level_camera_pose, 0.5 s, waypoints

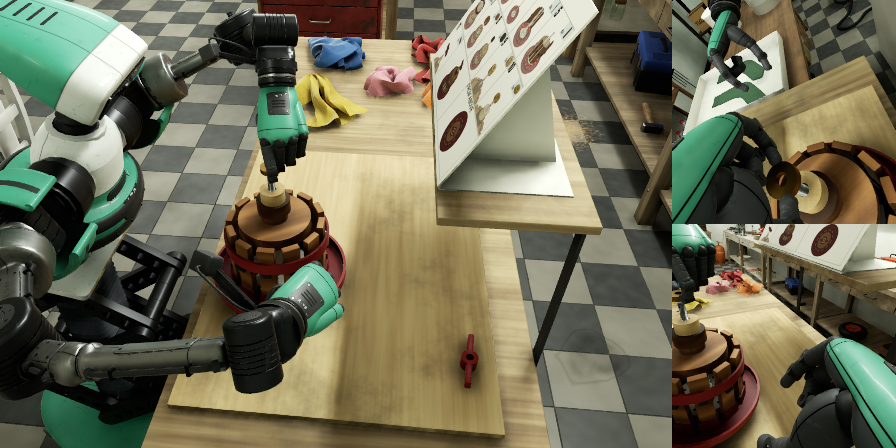R -66 585 521, -26 79 56, 75 -20 63, 32, tips 15 14 124, 15 79 126, 6 44 74, -10 41 66, -21 39 60. L -111 553 759, -7 100 0, -16 -1 99, 17, tips 17 -24 106, 17 -69 107, 6 -45 65, -10 -41 58, -22 -41 52. Base. Camera 826, -1 66 75, 100 1 0
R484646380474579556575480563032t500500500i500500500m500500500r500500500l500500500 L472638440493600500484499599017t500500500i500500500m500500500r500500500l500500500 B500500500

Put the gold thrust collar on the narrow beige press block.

Rt500499500r500500499l501499499 L472640440494600498484501599002t500498499i500504499r500499499l501501501
